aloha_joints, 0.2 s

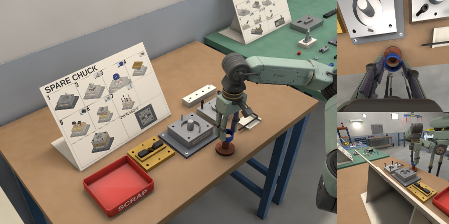R joints 61 108 -67 115 -64 102 -112, 616 9 93, 0 0 -100, -13 -99 0, 46. Torso joints 566. Base. Camera 81 730 880, 59 -51 -63, -66 -75 -1
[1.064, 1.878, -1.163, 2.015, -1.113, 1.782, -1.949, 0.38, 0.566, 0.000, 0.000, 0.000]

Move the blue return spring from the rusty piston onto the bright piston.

[0.998, 1.921, -1.156, 1.892, -1.097, 1.825, -1.983, 0.31, 0.566, 0.000, 0.000, 0.000]
